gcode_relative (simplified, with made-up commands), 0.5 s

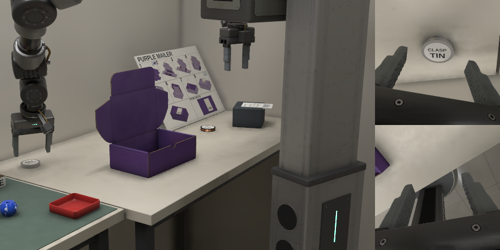R 380 -170 270, 0 0 -100, 0 -100 0, 64. L 563 450 58, 37 -7 -93, 18 98 -1, 80. Base. Camera -969 1044 540, 77 -58 -25, -60 -80 0

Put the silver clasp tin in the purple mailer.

T2 G91 G1 X18.9 Y-1.7 Z-34.0
